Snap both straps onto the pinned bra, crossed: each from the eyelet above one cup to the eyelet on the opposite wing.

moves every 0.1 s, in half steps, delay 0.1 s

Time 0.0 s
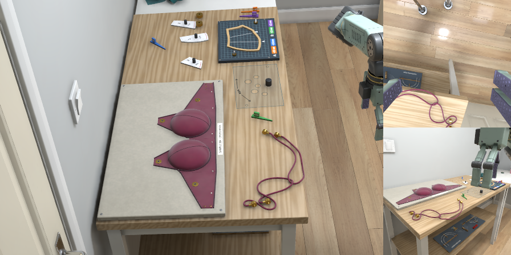C540 R595784577500600500516500401120e592760659

hold
B503501500
B511503500
B521507500
B532510500
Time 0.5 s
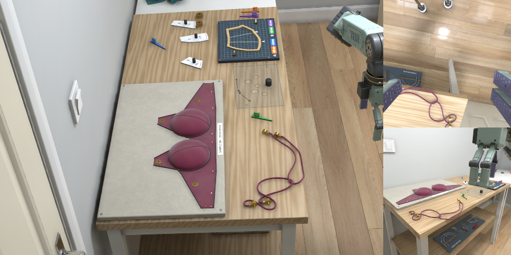C540 R592784576500600500516500401120e590760658

B542513500
B550515501
B555517501
B560519500
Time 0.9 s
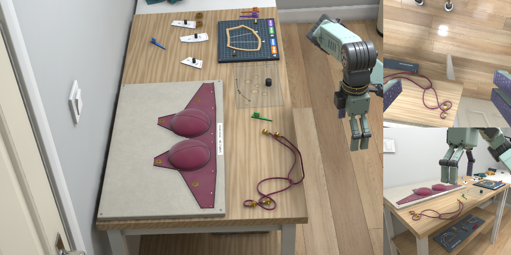C540 R571784565500600500516500401120e568760647

B562519500
B564519500
B562519501
B558518501
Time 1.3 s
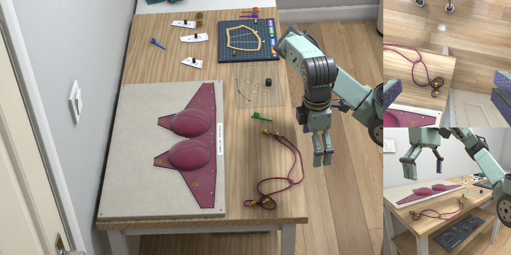C540 R545785552500600500516500401120e542760635

B554517500
B548515500
B540512500
B531509501
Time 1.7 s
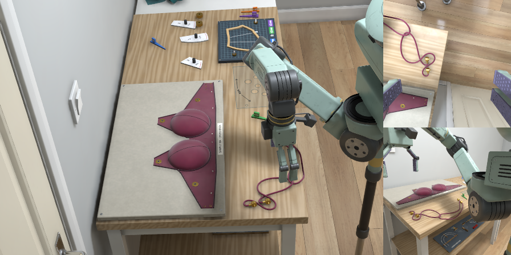C540 R525785542500600500516500401120e522760625

B521506500
B510503500
hold
hold
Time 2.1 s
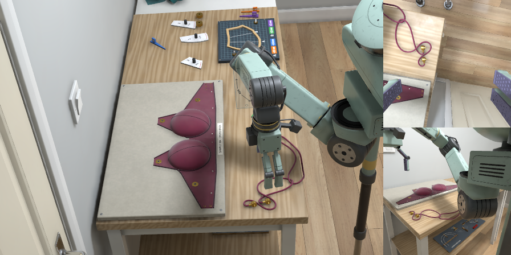C540 R520784540500600500516500401120e517760622

R503516521500504500460 B500500500
R503536544500514498460
R502550558499544496460
R505556562500574492460e555512584
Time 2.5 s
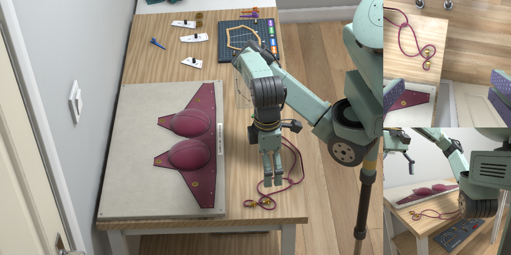C540 R521790546501600500507500400111e518763627

R506558555498586489460e566502580
R504556546496588489460e568502571
R502556537496588491460e550524562
R503558533493588492460e545534557
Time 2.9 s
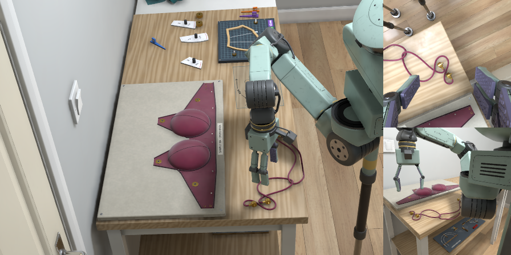C540 R522802557507600495446500416075e531764644

R501566531492588492500e551536558
R502570527491586494500e547544556
R504564519493568496500e542536542
R503552513496546499500e537518529
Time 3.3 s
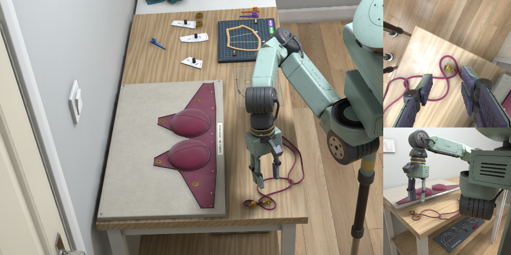C540 R522817563505599485406500465040e541773657

R500528508498524500500
R499508504
R500500500
hold
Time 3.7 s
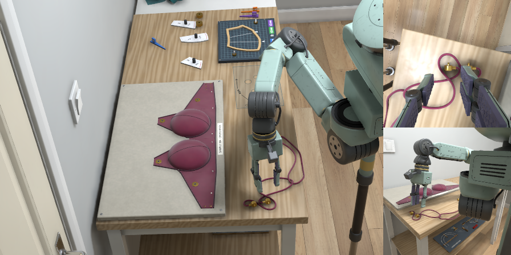C540 R522822565503598483402500480040e547776661

R502500498500500500481
R511506494498500500500
R525514489496500499500
R536522484492500498500
R544526479488500497500
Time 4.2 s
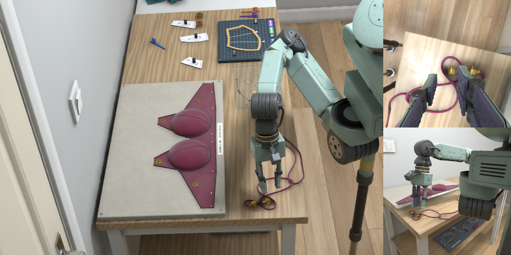C540 R525823563504598481402500480025e547776661

R534524483490500498500
R516512491
hold
hold
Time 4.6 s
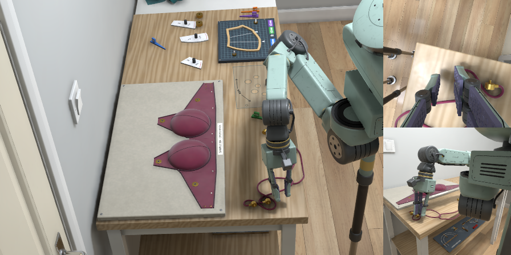C540 R532828560505597476402500480021e548780663

R500500500
hold
R500502500502500500500
R503504497512500501500
R506506493522500503500e458456458
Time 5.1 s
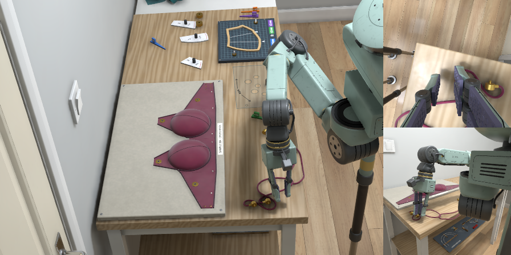C540 R532828560505597477402500481021e547779663

R508510490533500507500e428452435
R508512490541500509500e409452412
R508514490543500510500e405456395
R508514492541502509500e415468395
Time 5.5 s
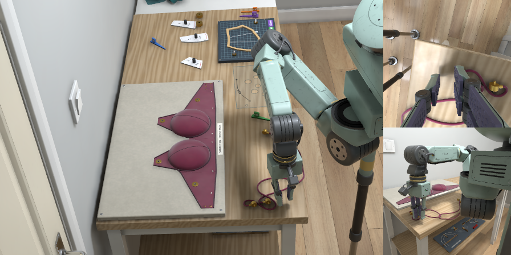C540 R534831557499600507402500481021e528767643

R506518493529500507500e438486419
R503520495516500503500e461504452
R500520498e474516480
R500516500e481524494
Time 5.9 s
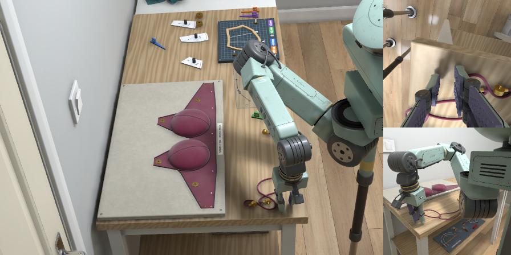C540 R535835556496597522402500481021e518767631

R502512500e484526498
Re486526499
R500510500
hold
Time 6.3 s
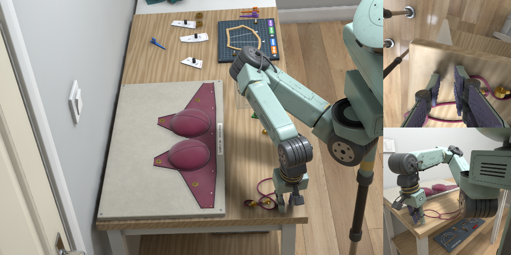C540 R535835556495598521402499482021e516770631

hold
R498494502
R493476503497500495500
R484462507489500495500
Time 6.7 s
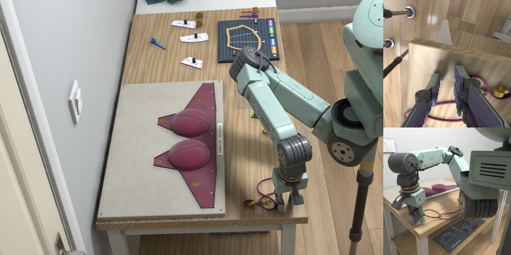C540 R534833557496598521402500481021e516771632

R475462511480500496500
R464476516475500494500
R459494520473500494500e544560577
R461512520475500494500e554548571
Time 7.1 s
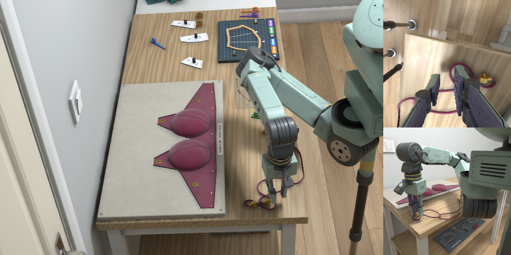C540 R528828559500600505402501481021e521779643

R468526513480500498500e542544552
R480530506488500499500
R494526501
R500518498
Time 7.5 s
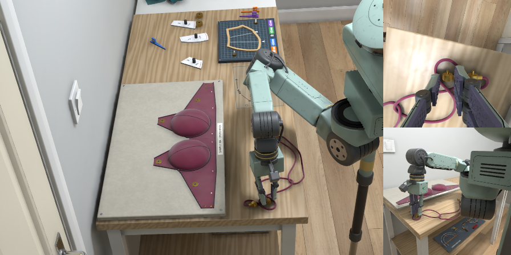C540 R522834562502600493402500481021e529790654

R501510494
hold
hold
hold
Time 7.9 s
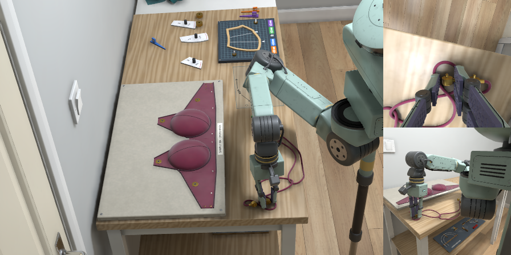C540 R522835561501600493402500481021e529790654

R500502500500500500490
R500502500500500500490
R500500500500500500490
R500500500500500500496
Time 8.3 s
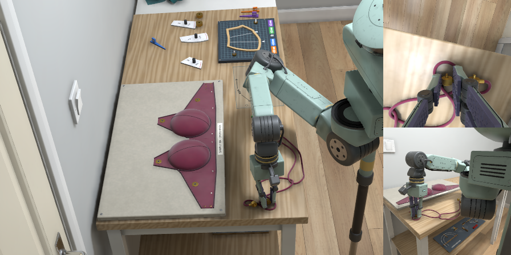C540 R522835561501600493402500481015e529790654

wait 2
R500498500
R500494500
R500486500
R500480500
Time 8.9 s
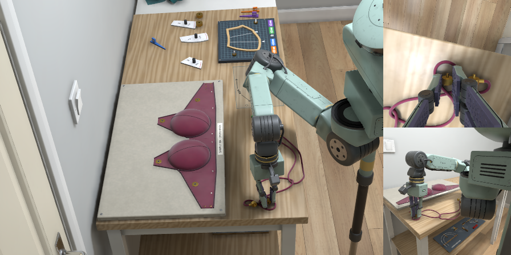C540 R522834561501600493402500481015e529789654

R500482500
R502490500
hold
R500500500
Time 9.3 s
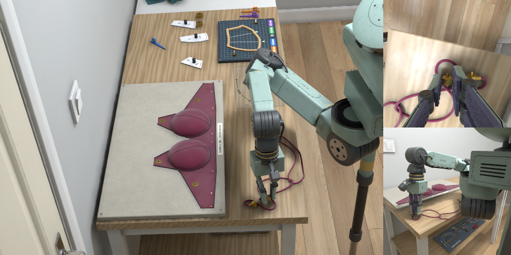C540 R523831561501600493402500481015e529788654

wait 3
R498500500
hold
R498500500
hold
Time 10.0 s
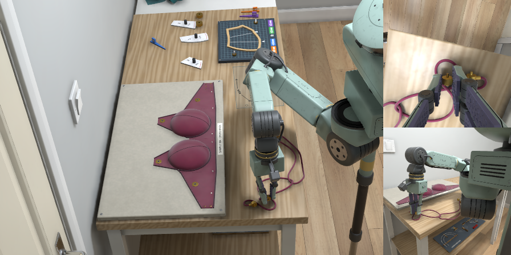C540 R522831561501600493402500481015e529788653

hold
R490482510500510500500
R477466520502528498500
R470466522506560499500
R467476517511588498500
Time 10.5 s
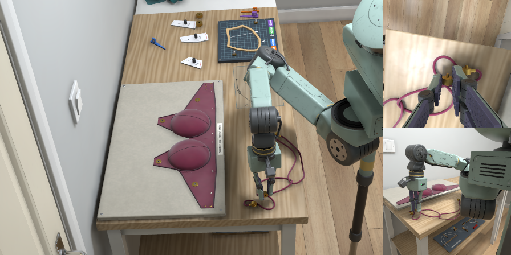C540 R519826564501600494400501496015e532782655

R468484513511602498500
R469490510509604496500e512450484
R470494508508602493500e489488485
R470498508508602493500e487494487
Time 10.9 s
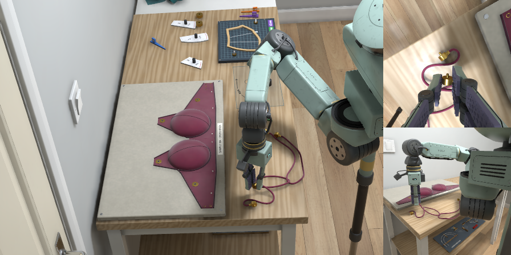C540 R513823566501600501419501558015e536772652

R472498506506604491500e488502491
R472498506504604491500e495502497
R472502506502602490500e497510503
R472502506500602490500e505508507
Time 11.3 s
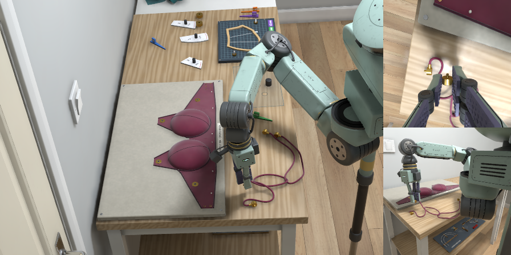C540 R507823568510600501483501599015e534772651

R472502506498602491500e509516514
R472504508498602491500e516514518
R472506508493604492500e520522523
R470508508493606494500e531508525
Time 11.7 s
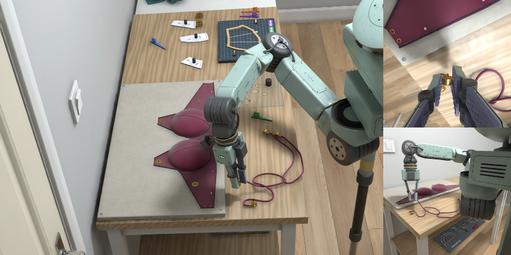C540 R500824569514598489564500577015e537776655

R468510507491604496500e540496523
R466514507491600496500e534510524
R466516507492576498500e522514519
R468518505494548499500e510506508
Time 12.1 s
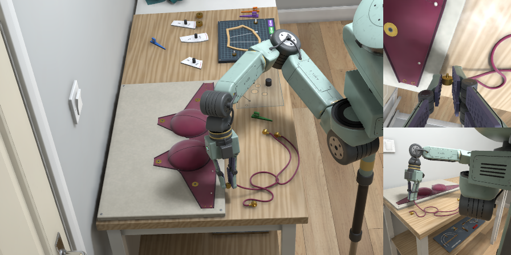C540 R493826571503597475599500513015e543777659

R483520502496522499500
R496520501498508502500
R499516504
R501510506
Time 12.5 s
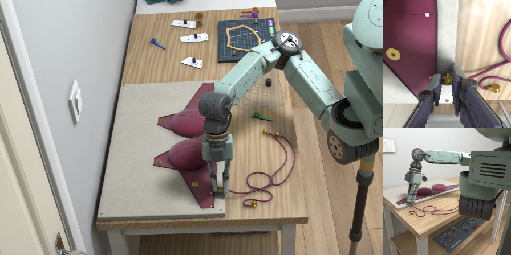C540 R489830571499596472600500497015e544778661

R501506506
R500506508504500499500
R500506510513500499500
R499506512521500498500
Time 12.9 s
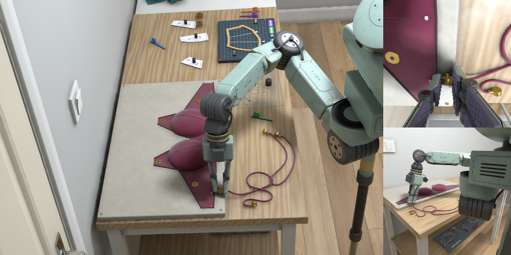C540 R489831572499596472600500497015e545778661

R500506510527500498500
R500506508533500499500e463468463
R500506508535500500500e453488463
R500506508535500500500e451494462
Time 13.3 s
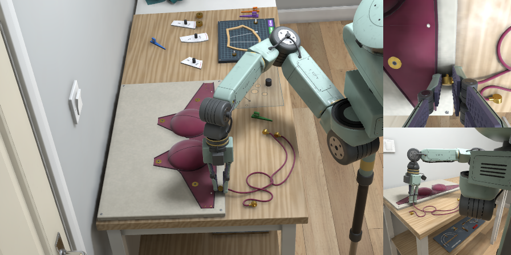C540 R489831573500600492600500497015e537771653

R498506508533500499500e452494459
R499506506531500499500e460484458
R499506506527500500500
R499506506523498499500
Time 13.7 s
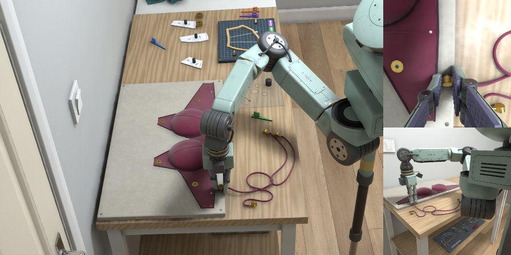C540 R489831574500599512600500497015e531770647

R499506506515498499500
hold
hold
hold
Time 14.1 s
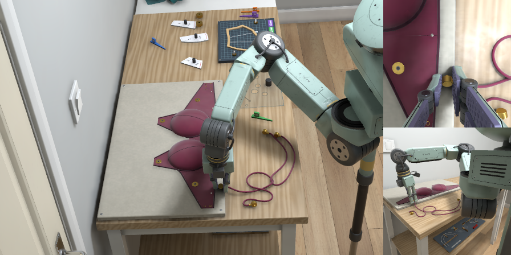C540 R489831574501598522600500498015e528766642

R491484504498500500500
R481464504492498500500
R466466507477492501500
R454482514465488500500
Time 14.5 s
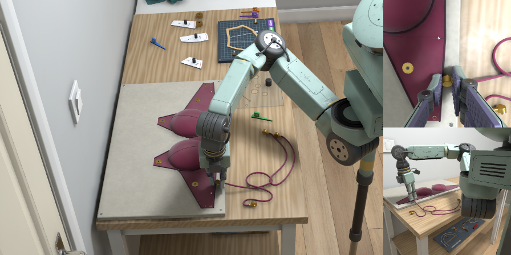C540 R485826575500599514600500500015e530767645

R447492519457486499500
R447496517460486497500
R454498512468490497500e500564527
R463498510476492499500
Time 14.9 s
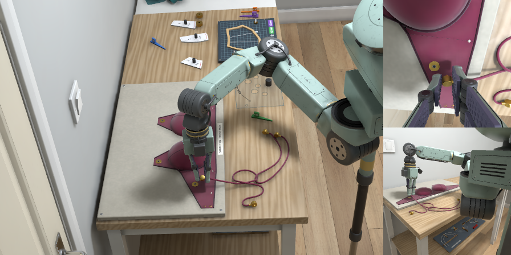C540 R474825579502599485600499509015e532782654

R478500507
R493500503
R498500500500500500500
R500500500
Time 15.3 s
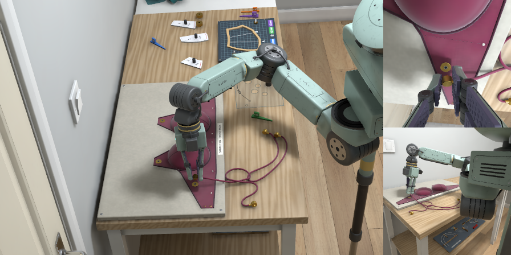C540 R471824580503598479599500511015e532785655

hold
hold
R498514500
R498528500502500500500
R498528500
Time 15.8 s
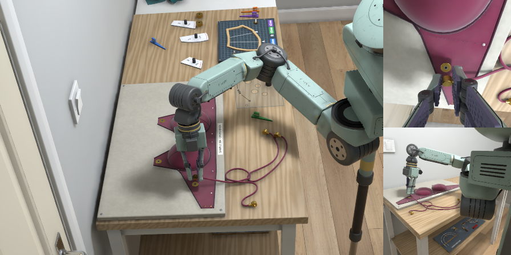C540 R471827580503598480599500511015e532786655

R500518500
R500510500
R500506500
R500504500
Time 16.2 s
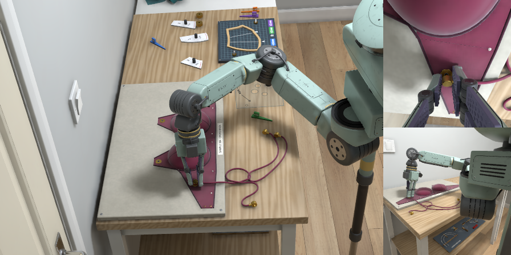C540 R471830580502598480599500511015e531787655

R502504500
R500504500
R498504502
R498502502502500500500
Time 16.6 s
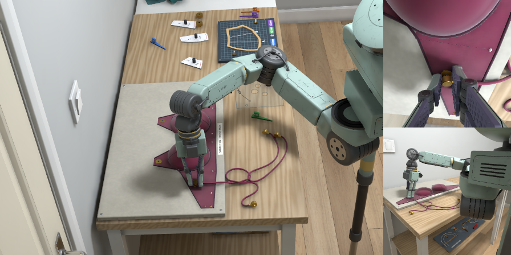C540 R471831580502598480599500511015e532787656

R500502502506500501500
R500502502510500502500
R499502504514500501500
R499504506516502502500
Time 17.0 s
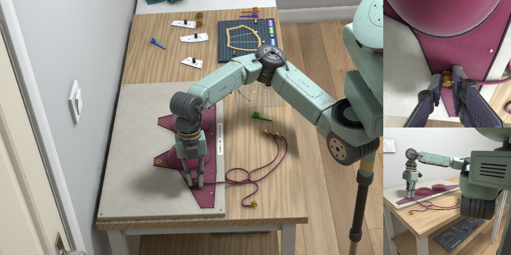C540 R471831580501599485599500512015e530785654

R498504508518502502500
R499504504516500502500
R500502500512500501500
R502502500
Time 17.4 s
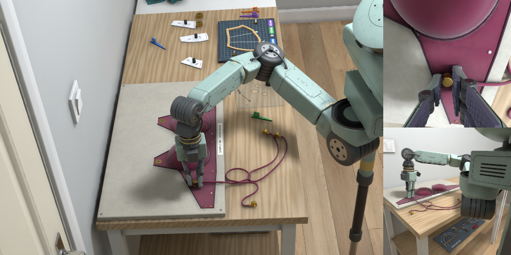C540 R471831580500600496599500511014e529780651

R502502502504500501500
hold
hold
R502502502500500500493
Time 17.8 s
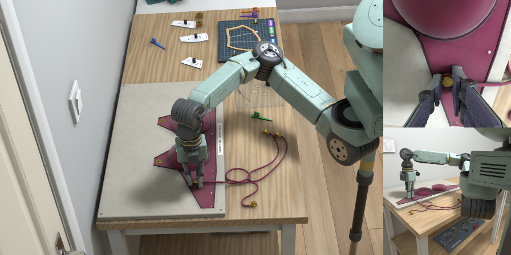C540 R471831580500600498599500511014e528780650

hold
hold
hold
hold
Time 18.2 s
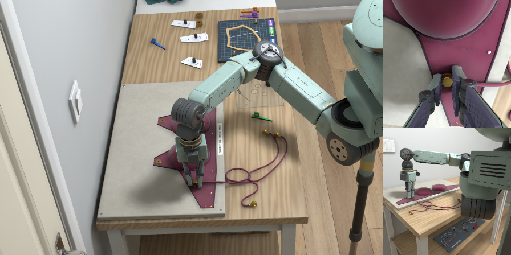C540 R471831580500600497599501511014e529780651

hold
R500506500502500498500
R500514500504500499500
R500520500504500499500
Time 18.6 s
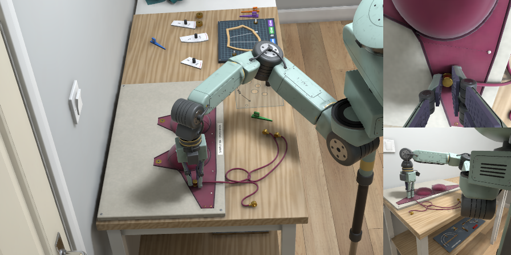C540 R471831580500600498599500511013e528780650

R500526500
R500528500
hold
R500522500
R500510500
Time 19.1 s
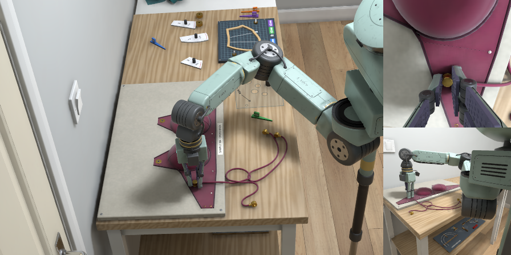C540 R471831580499600500599501511013e528779650

R500502500
R500498500
R500496500
hold
hold
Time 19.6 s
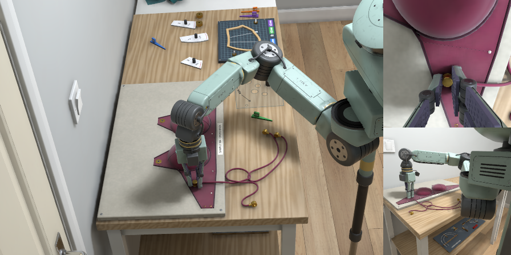C540 R471831580500600500599500511013e528779649

R500498500500500500512
R502494500500498500527
R507472497502492500500
R513450495502480500500
R523438491502450500500e499490494
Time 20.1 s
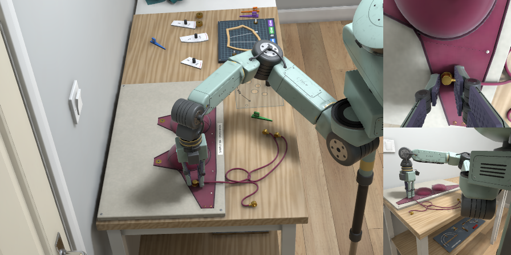C540 R471829580500600500599500514025e528778649

R532440487504420501500e495500495
R537452482506406501500e493504496
R541466480505404503500e494510501
R543478481503402503500e505500505
